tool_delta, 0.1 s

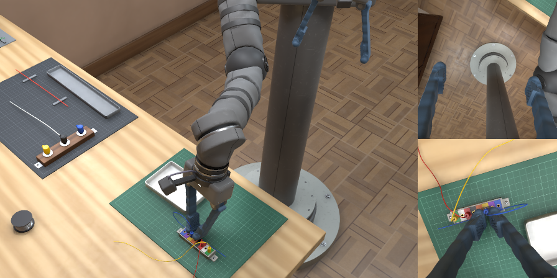R -17 851 603, -16 98 -13, -66 -1 75, 5. L 254 566 850, 0 100 0, -92 0 40, 124. Camera 879, 1 70 72, 100 -1 0

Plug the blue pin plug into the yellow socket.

R498501506500499500495 L501500500
